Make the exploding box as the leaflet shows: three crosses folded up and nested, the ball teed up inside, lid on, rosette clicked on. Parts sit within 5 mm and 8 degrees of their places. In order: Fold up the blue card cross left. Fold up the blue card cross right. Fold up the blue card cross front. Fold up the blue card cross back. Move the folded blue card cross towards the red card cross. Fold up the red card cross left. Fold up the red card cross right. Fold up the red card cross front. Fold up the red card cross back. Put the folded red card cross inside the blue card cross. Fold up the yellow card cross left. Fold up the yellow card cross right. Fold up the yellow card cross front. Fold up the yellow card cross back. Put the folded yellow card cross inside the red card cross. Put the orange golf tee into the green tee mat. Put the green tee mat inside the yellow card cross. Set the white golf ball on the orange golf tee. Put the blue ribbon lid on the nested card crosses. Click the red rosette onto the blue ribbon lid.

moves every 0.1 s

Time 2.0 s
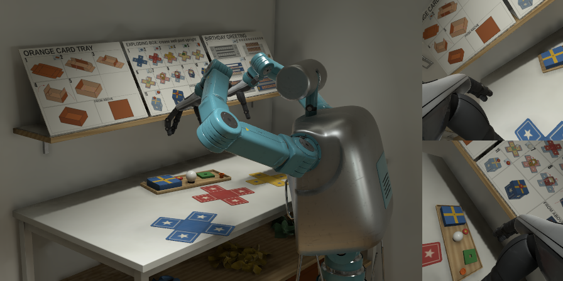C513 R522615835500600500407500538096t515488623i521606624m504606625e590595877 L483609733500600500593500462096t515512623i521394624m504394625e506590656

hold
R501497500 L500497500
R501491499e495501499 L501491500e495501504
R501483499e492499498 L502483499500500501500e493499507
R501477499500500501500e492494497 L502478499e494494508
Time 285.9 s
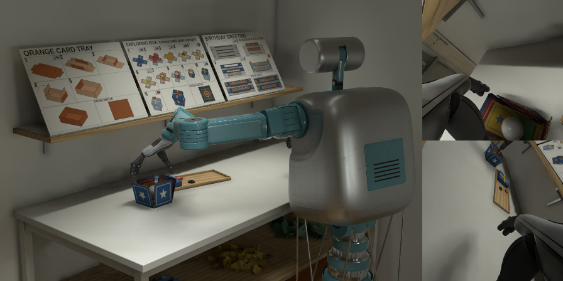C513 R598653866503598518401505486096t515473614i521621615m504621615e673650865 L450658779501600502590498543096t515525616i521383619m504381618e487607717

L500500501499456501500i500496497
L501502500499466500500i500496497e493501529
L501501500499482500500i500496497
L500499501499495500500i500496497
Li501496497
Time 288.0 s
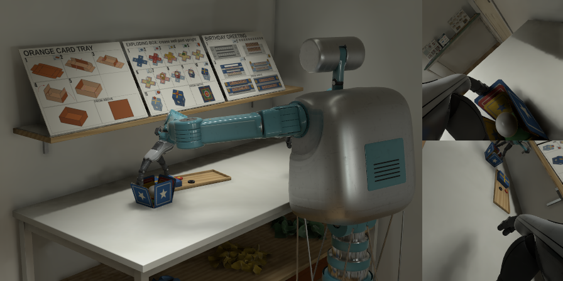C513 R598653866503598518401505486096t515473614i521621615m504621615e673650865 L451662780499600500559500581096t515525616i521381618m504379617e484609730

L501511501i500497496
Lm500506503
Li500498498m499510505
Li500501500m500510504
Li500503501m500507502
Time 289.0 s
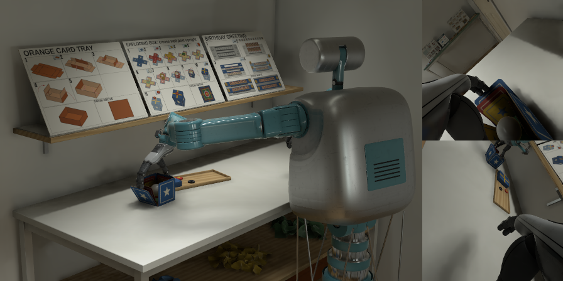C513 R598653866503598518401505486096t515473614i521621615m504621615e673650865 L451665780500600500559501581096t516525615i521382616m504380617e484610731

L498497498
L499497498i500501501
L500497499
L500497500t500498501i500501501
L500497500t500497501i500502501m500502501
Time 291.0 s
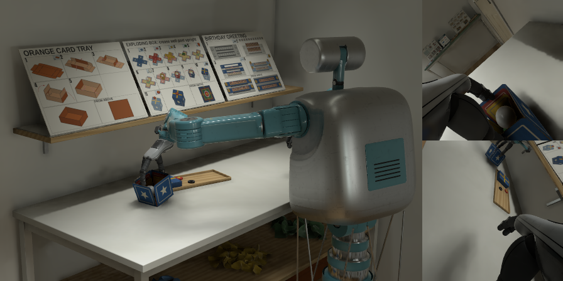C513 R598653866503598518401505486096t515473614i521621615m504621615e674650865 L450661780499600500559501581084t515500626i521407627m504393624e484609730

Lt500482502i500511501m500515501
Lt500481502i500509501m500516501
Lt501479501i500509500m500517501
Lt501478500i500507499
Lt501478499
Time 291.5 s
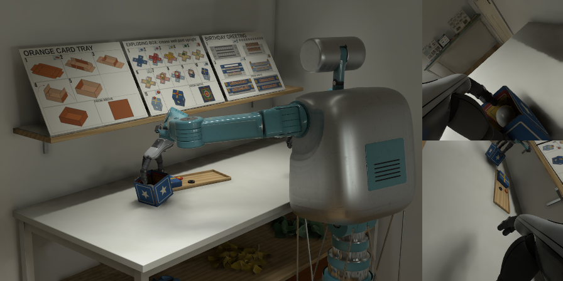C513 R598653866503598518401505486096t515473614i521621615m504621615e674650865 L450660780499600500559500581070t515495627i521421627m504398624e484609730

L499509499t501476499i500503500m501514501
L501508501500500500500t502469494i500510497m501523499
L502507503499500502500t501477496i500505498m501521500
L502507503497500502500t501487498i500496499m500519501
L502506504496500502500t500494499i500489500m500518501e498496510
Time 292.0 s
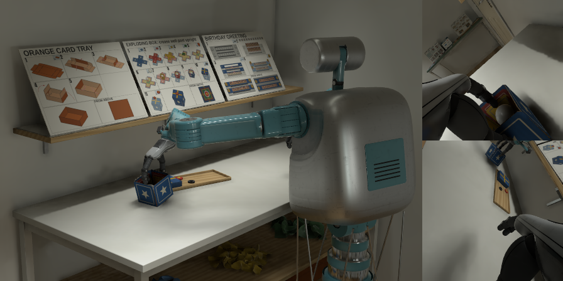C513 R598653866503598518401505486096t515473614i521621615m504621615e673650865 L451661781496600497559505580068t515493625i521424626m504396624e484609732

L503506504496500503500t500497500i500489500m500517501e498492510
L504506505495500504500t500497500i500492500m500515501e498490513
L504507506495500504500t500498500i500494500e498490516
L504507506495499504500t500499500i500496500m500513501e498490517
L504506506495500503500t500499500i500497500m501512501e499491516
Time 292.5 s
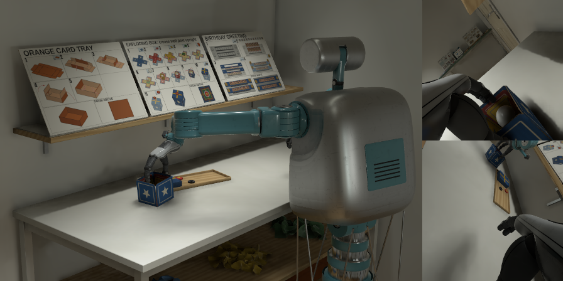C513 R598653866503598518401505486096t515473614i521621615m504621615e673650865 L453662783488598487558518579076t515496624i521413626m504399624e483604740

L504506506496500503500t500499500i500498500e500492515
L503506505497500503500t500499500i500498500e500493514
L502506504497500502500e500495512
L501506503497500502500e500497510
L501505502t500498500m500508501e500499508
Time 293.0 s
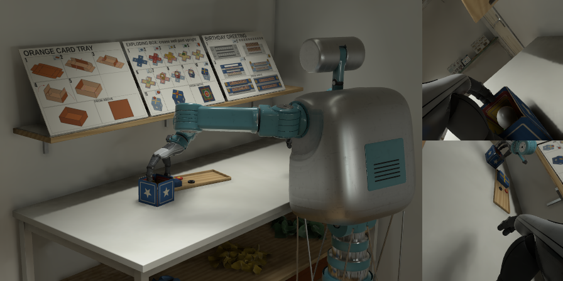C513 R598653866503598518401505486096t515473614i521621615m504621615e673650865 L454663785481596478557529577078t515499624i521410626m504401624e483601747

L501504502499500501500e500498506
L501503502e501496505
L501500502
L501498502i500499500
L502495503e500494502
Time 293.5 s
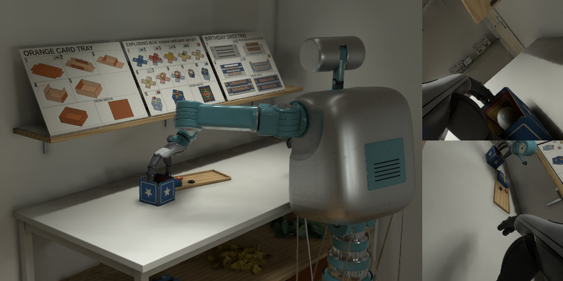C513 R598653866503598518401505486096t515473614i521621615m504621615e674650864 L455663785481595477556530577079t516500624i521410626m504403625e483599749

L502490504e500490502
L502485503t499497501e501486502
L501483501e502483502
L500482500e502483499
L500486500e501490499
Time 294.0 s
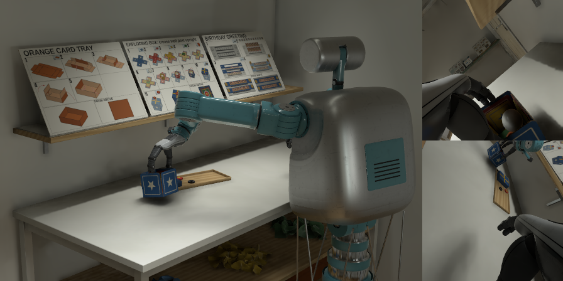C513 R598653866503598518401505486096t515473614i521621615m504621615e674650865 L455655786481595477556530577079t515501624i521410626m504405625e484592750

Lt500496500e501494501
L500498500
hold
hold
L500501499
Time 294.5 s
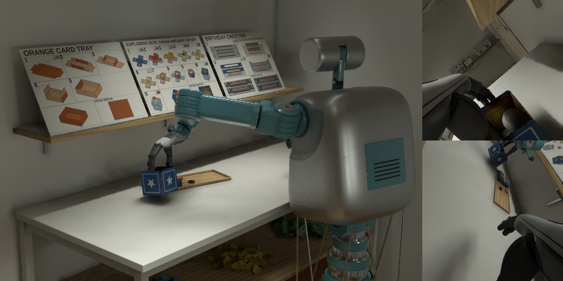C513 R598653866503598518401505486096t515473614i521621615m504621615e674650864 L455654786481595477556530577079t515501624i521410626m504405625e484590750

L501501497501500501500
L502503495503500503500
L502505493504500504500
L502507491504500504500
L502508490504500504500
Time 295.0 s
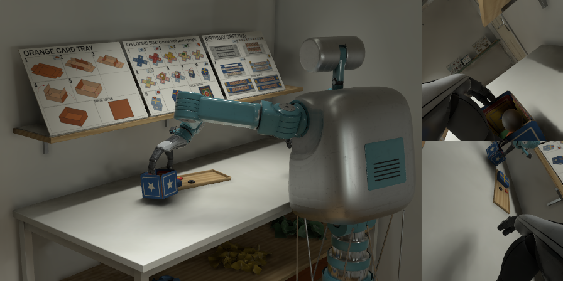C513 R598653866503598518401505486096t515473614i521621615m504621615e674650864 L456656783475595483555528579079t515501624i521410626m504405625e483591745

L502508491504500504500
L502508492504500504500
L501507493504500503500
L501507494503500502500
L501506495502500502500
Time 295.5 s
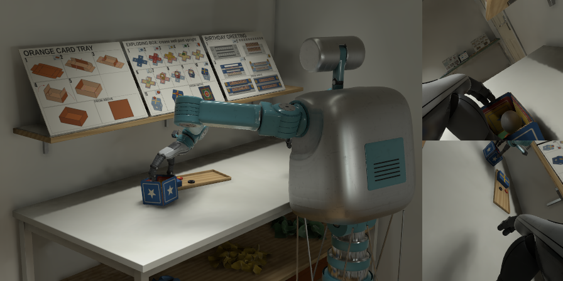C513 R598653866503598518401505486096t515473614i521621615m504621615e674650864 L456660779470595489553526580079t515501624i521410626m504405625e483594740

L501505497
L501504499501500501500
L500503500
L500502500
hold
hold
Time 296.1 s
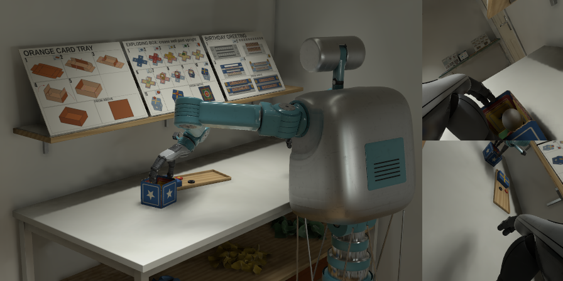C513 R598653866503598518401505486096t515473614i521621615m504621615e674650864 L457662779468594490553526581079t515501624i521410626m504405625e483595739

Lt500497500m500503500
Lt500499500m500501500
Lt500501500m500499500
Lt500502500i500498500m500499500
Lt500502500i500497500m500498500
Lt500502500i500497500m500497500
Lt500505500i500493500m500494500
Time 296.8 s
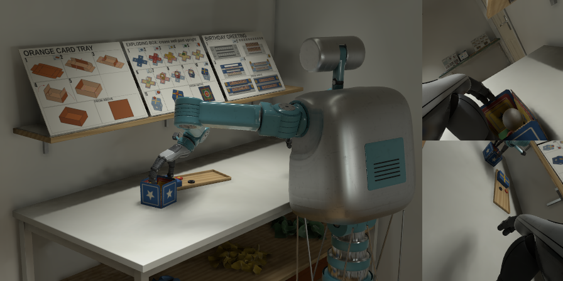C513 R598653866503598518401505486096t515473614i521621615m504621615e674650864 L457662779468594490553526581085t515504624i521406626m504401625e483595739

Lt500509499i500491500m500488499
Lt500510498i500488497m500485497
Lt500506498m500493498
Li500495498m500501500
hold
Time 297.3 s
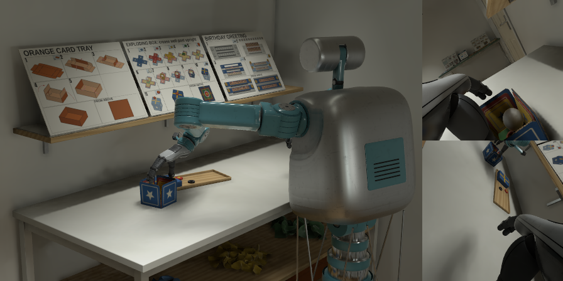C513 R598653866503598518401505486096t515473614i521621615m504621615e674650864 L457662779469594491553526581096t515514622i521393623m504390623e483595739

hold
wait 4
L500499500
L500498500
L500492500
L500486500500501499500
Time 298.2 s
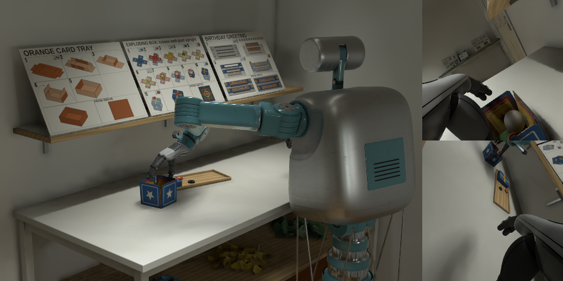C513 R598653866503598518401505486096t515473614i521621615m504621615e674650864 L457660779469595491553526581096t515514622i521392623m504391624e483594738

L500485500499506498500
L499487499498512497500
L499491499498516496500
L499495499499518496500
L499498499499518496500
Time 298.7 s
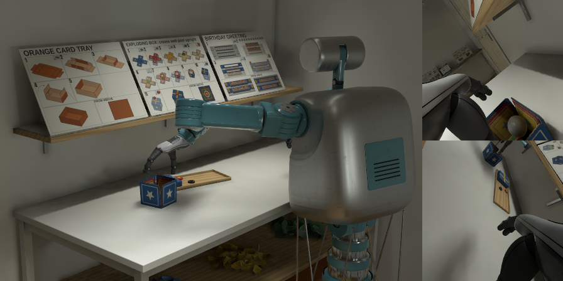C513 R598653866503598518401505486096t515473614i521621615m504621615e674650864 L456654779473596496574523563096t515514622i521392623m504391624e484594729

L499499499498518496500
L499498500498518496500
L499499500498518495500
L498499500498518495500e508513475
L498499499499518496500
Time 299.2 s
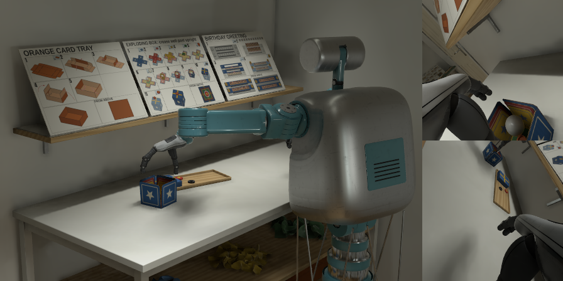C513 R598653866503598518401505486096t515473614i521621615m504621615e674650864 L456654779481598500592518534096t515514622i521392623m504391624e487598717

L499500499499518496500
L499499500498518496500
L499500499498518495500
L499500500499518495500
L499500500499518496500
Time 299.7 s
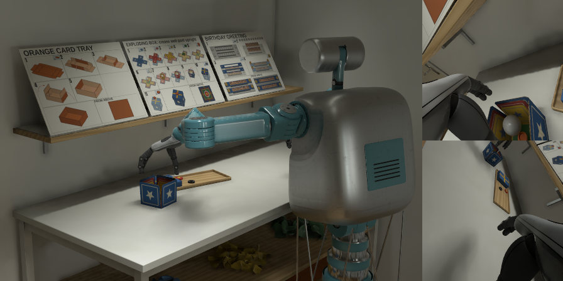C513 R598653866503598518401505486096t515473614i521621615m504621615e673650865 L456654779489599502599511501096t515514622i521392623m504391624e492603706

L498500500498518496500
L498500500498518495500
L499500500499518495500
L499500499499518496500
L499500499498517496500
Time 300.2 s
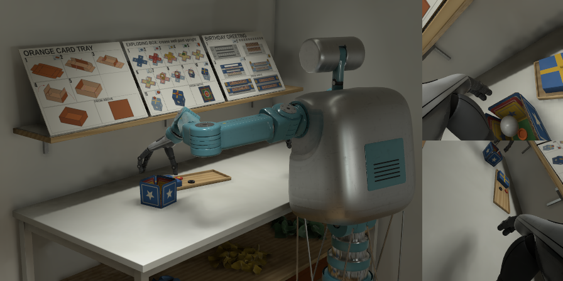C513 R598653866503598518401505486096t515473614i521621615m504621615e673650865 L455654779498600500594502467096t515514622i521392623m504392624e496606699

L499500500499511497500
hold
hold
hold
L500500500500496501500t500496502i500504502m500505501
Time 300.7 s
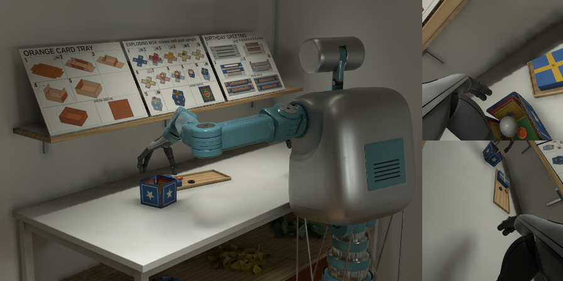C513 R598653866503598518401505486096t515473614i521621615m504621615e673650865 L455654779500600500592500462096t515514622i521393623m504392624e497607698

L499501500500491502500t500491502i500510502m500511501
L499501499500490502500t500490502i500511502m500511501
L499501499500490502500t500492501i500509500m500511500
L499501499500490502500t500493500i500509500m500512500
L499501500500490501500t500489500i500512500m500512500
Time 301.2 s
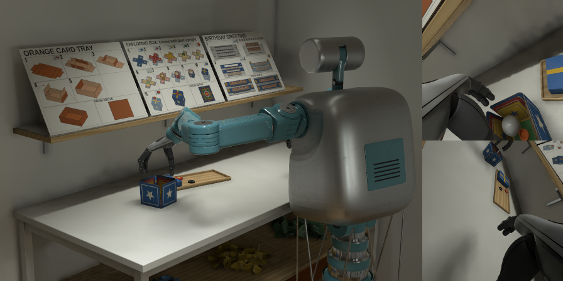C513 R598653866503598518401505486096t515473614i521621615m504621615e673650865 L455654778496600500598504479077t515501624i521409625m504410625e495605700

L500501500500490501500t500487500i500513500m500512500
L499501500500490502500t500487500i500512500m500512500
L499501499500490502500t500488500i500512500m500512500
L499501499500490502500t500489500i500505500m500506500
L499501499500490502500t500491500i500505500m500505500
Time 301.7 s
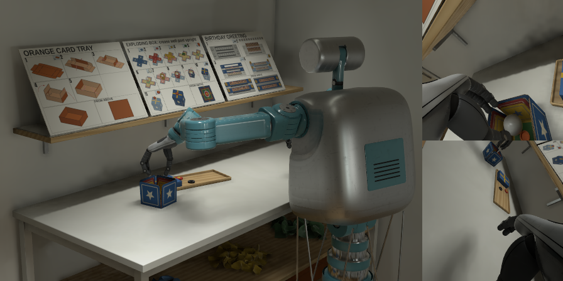C513 R598653866503598518401505486096t515473614i521621615m504621615e673650865 L454655778493600499600507498042t515482624i521425625m504426625e493603704

L499500500500490502500t500498500i500503500m500501500
L499500500500490502500t501487498i500513498m500507499
L499501500500490502500t500498500i500502500m500502500
L500501499500490501500t501489498i500507499m500504499
L500502499500491501500t499504501i500495501m500498501
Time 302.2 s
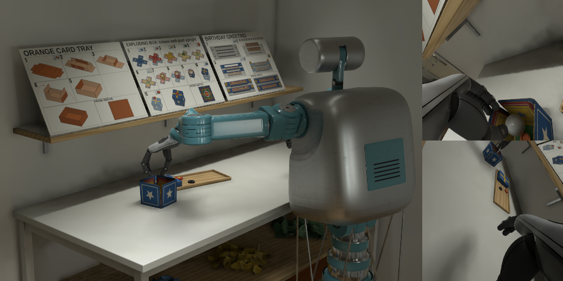C513 R598653866503598518401505486096t515473614i521621615m504621615e673650865 L454655778490600498598510517025t516472623i521434625m504431624e490601709

L499508500500494501500
L499515500
L500520500
L500521500
L500518500
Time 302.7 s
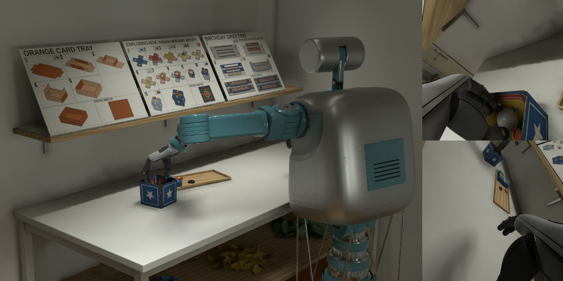C513 R598653866503598518401505486096t515473614i521621615m504621615e673650865 L453664778490599497597511521034t515478624i521429625m504429625e489602712

L500512500
L501506500
hold
L500501500
hold
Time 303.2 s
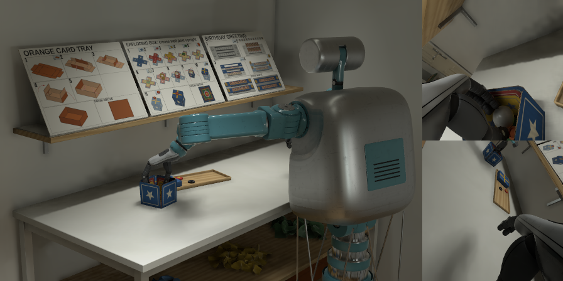C513 R598653866503598518401505486096t515473614i521621615m504621615e673650865 L453667778490599498597511521034t515478624i521429625m504429625e488602713

Lt500502500i500498500m500498500
Lt500508500i500492500m500492500
L500501500t500513500i500487500m500487500
L500502500t500517500i500484500m500484500
L500502500t500518500i500483500m500483500
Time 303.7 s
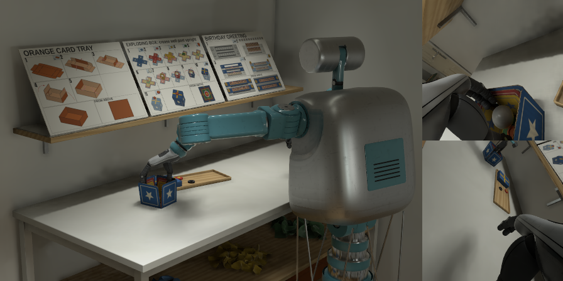C513 R598653866503598518401505486096t515473614i521621615m504621615e673650865 L453667778490599498597511521064t515493625i521413626m504413626e488602713

L500502500i500488500m500488500
L500502500
L500502500
L500502500
L501503500
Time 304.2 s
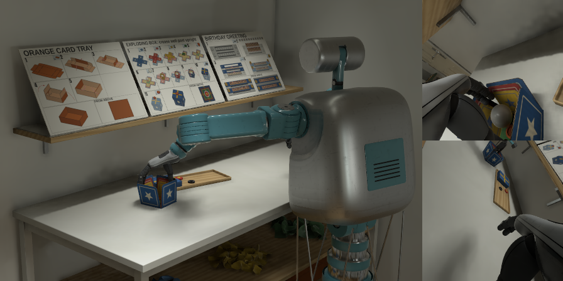C513 R598653866503598518401505486096t515473614i521621615m504621615e673650865 L453668777490599498597511521083t515502624i521404626m504404626e488602713

L501503500
L500503500
L500503500
L501503500
L501504500
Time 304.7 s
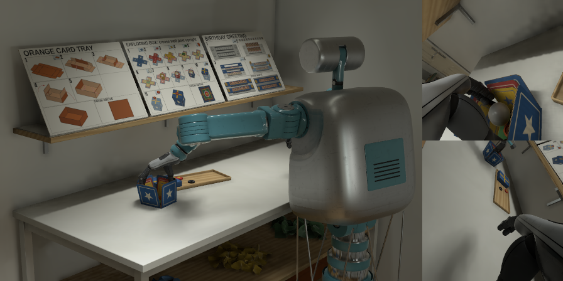C513 R598653866503598518401505486096t515473614i521621615m504621615e673650865 L454670778490599498597511521083t515502624i521404626m504404626e488603714

L501505500
L500506500
L500506501
L500506501
L500504500
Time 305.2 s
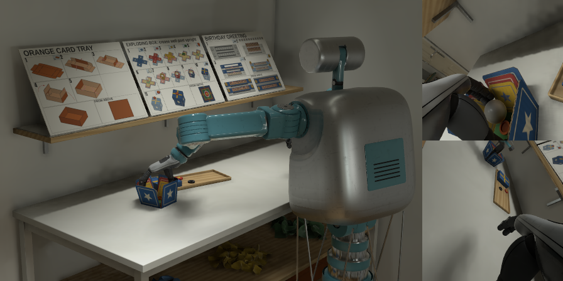C513 R598653866503598518401505486096t515473614i521621615m504621615e673650865 L454673778490599498597511521084t515502625i521403626m504404626e488603715

hold
hold
L499500500t500498500i500502500m500502500
L497500500t500492500i500508500m500508500
L496500500i500511500m500511500
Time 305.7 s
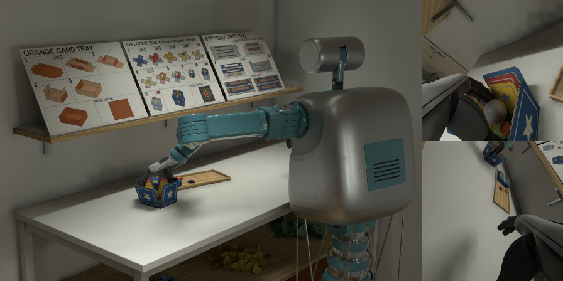C513 R598653866503598518401505486096t515473614i521621615m504621615e673650865 L453673778490599498597511521079t515500625i521406626m504407626e488603715

L496500500t500502500i500497500m500512500
L496500500t500506500m500512500
L495499499m500512500
L495499499t500501500i500498500m500506500
L496499500t501495500i500503500m500498499
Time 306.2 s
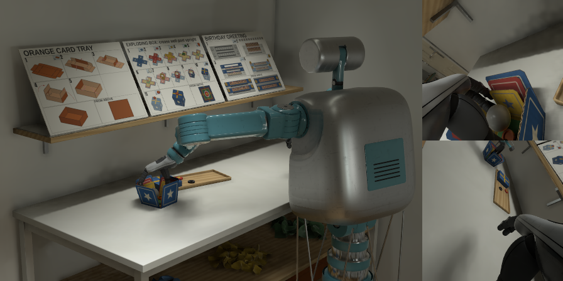C513 R598653866503598518401505486096t515473614i521621615m504621615e673650865 L451673777490599498597511521073t515502625i521403626m504425626e488603715

L497500500t501490501i500506501m500497499
L497500500t501488500i500508500m500500499
L498500499t500490500i500507500
L498499499t500493500i500506500m500503500
Lt500493500i500506500m500505500
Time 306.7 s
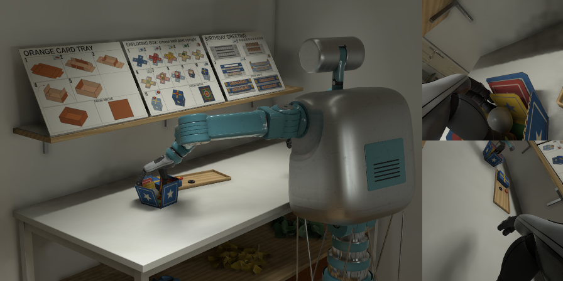C513 R598653866503598518401505486096t515473614i521621615m504621615e673650865 L449672777490599498597511520054t516488625i521414626m504424625e488603715

Lt500493500i500506500m500506500
Lt500494499i500506500m500506500
Lt499499499i501500499m500502500
Li501505500m500499501
Lt500497499i500501499m501500500
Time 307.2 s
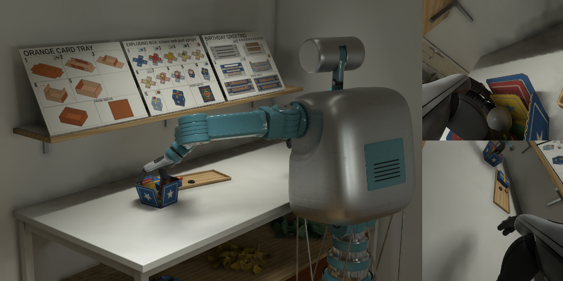C513 R598653866503598518401505486096t515473614i521621615m504621615e673650865 L449672777490599498597511521044t515483624i521420626m504429625e488603715

Lt500493500i500504500m500502500
Lt501489499i500504499m500503499
Lt501491499i500505500
Lt501490498i500507499m500506498
Lm500508499
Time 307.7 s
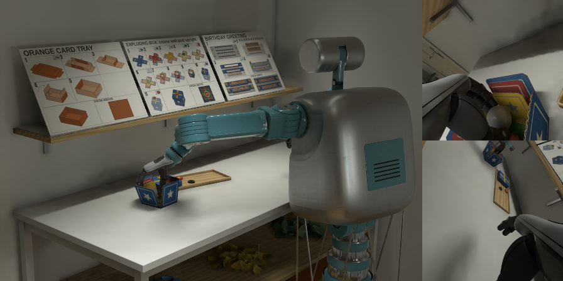C513 R598653866503598518401505486096t515473614i521621615m504621615e673650865 L449672777490599498597511521037t516478624i521425625m504428625e488603715

Lt500491499i500503500m500509498
Lt499491499
L501496500
L502492501
L506488502
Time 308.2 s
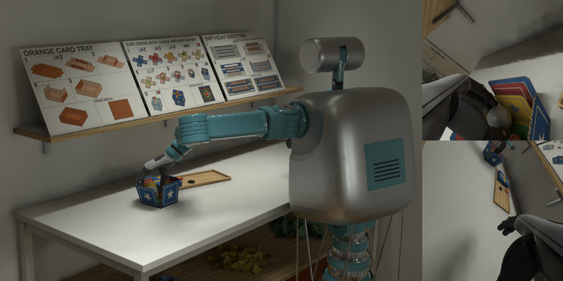C513 R598653866503598518401505486096t515473614i521621615m504621615e673650865 L450671777490599498597511521036t516479624i521426625m504429626e488603714

L512486502
L513483502
L509482502
L506484502
L503486501
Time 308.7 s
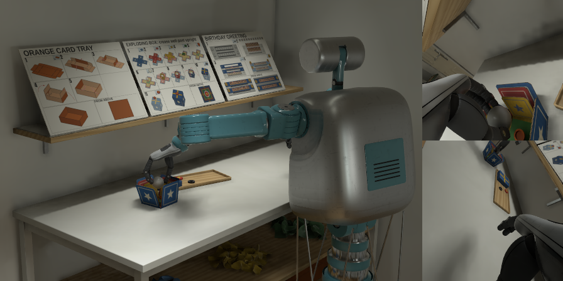C513 R598653866503598518401505486096t515473614i521621615m504621615e673650865 L455661778490599498597511520036t516479624i521426625m504429626e489602713

L501492500t498491498i500501500m501509497
L501497500
hold
hold
L504507502
